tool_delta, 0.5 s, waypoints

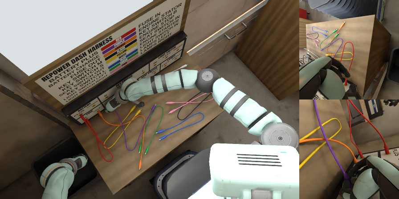R -179 1041 307, -24 92 30, -78 0 -62, 0, tips 16 30 90, 16 47 91, 6 38 53. L -293 908 59, -58 76 28, -80 -50 -33, 10, tips 15 -23 90, 15 -56 91, 5 -36 62. Base. Camera 1075, 0 95 31, 100 0 0

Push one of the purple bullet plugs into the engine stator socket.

R500498497500500500503t500498500i500501500m500500500 L500500501500500500501t500500500i500500500m500500500
